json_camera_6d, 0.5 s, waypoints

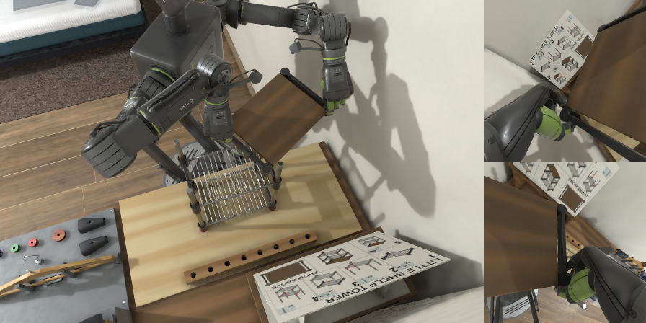R -58 -86 948, -15 11 98, 19 98 -8, 15, tips 16 25 124, 16 64 125, 6 45 62, -10 43 56, -22 42 51. L 254 -162 981, 11 45 88, -14 -87 47, 12, tips 17 -28 124, 18 -66 126, 6 -45 62, -10 -43 56, -22 -41 51. Base. Camera 1208, -1 -47 -88
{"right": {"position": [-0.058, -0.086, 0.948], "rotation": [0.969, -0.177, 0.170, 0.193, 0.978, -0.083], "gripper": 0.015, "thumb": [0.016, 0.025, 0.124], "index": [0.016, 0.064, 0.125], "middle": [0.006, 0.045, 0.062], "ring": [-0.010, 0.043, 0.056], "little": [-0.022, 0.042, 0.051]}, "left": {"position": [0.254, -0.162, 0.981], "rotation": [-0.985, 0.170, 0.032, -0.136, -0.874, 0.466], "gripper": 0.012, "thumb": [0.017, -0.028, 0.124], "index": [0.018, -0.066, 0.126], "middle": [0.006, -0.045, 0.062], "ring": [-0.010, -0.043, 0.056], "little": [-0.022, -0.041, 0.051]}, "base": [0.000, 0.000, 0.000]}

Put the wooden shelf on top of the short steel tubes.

{"right": {"position": [-0.059, -0.086, 0.949], "rotation": [0.968, -0.180, 0.172, 0.195, 0.978, -0.078], "gripper": 0.000, "thumb": [0.015, 0.046, 0.118], "index": [0.019, 0.043, 0.117], "middle": [0.006, 0.045, 0.062], "ring": [-0.011, 0.043, 0.056], "little": [-0.021, 0.041, 0.051]}, "left": {"position": [0.255, -0.163, 0.981], "rotation": [-0.984, 0.177, 0.031, -0.143, -0.873, 0.467], "gripper": 0.000, "thumb": [0.018, -0.048, 0.118], "index": [0.019, -0.045, 0.118], "middle": [0.006, -0.045, 0.062], "ring": [-0.010, -0.043, 0.056], "little": [-0.021, -0.041, 0.051]}, "base": [0.007, 0.027, -0.285]}
